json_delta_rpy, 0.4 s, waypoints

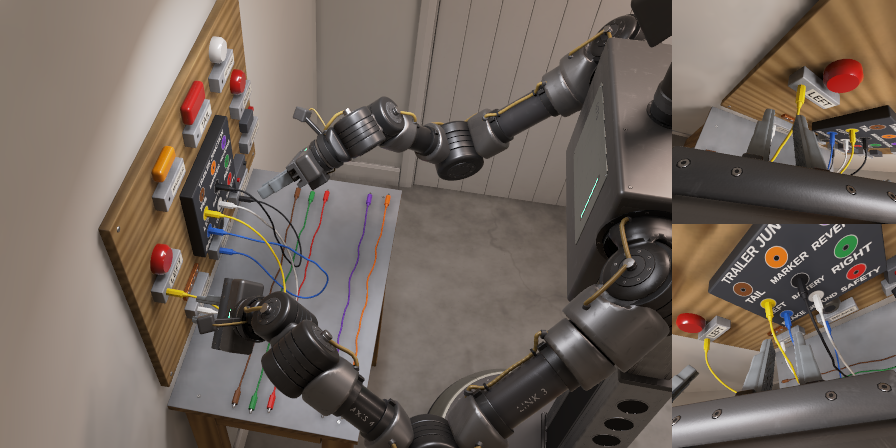R 679 11 1202, 77 32 -56, 0 -87 -50, 23. L 715 291 1200, 77 -31 -56, 1 -87 49, 23. Base. Camera 389 861 2198, 11 -62 -78, -98 -20 1

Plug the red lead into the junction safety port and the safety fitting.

{"right": {"position": {"x": -33.1, "y": -43.3, "z": -53.6}, "rotation": {"roll": -2.9, "pitch": 0.9, "yaw": -13.5}}, "left": {"position": {"x": -51.4, "y": 16.6, "z": -44.8}, "rotation": {"roll": 6.9, "pitch": 1.2, "yaw": 13.3}}, "base": {"forward": 0.4, "left": 0.0, "turn_left": 0.0}}
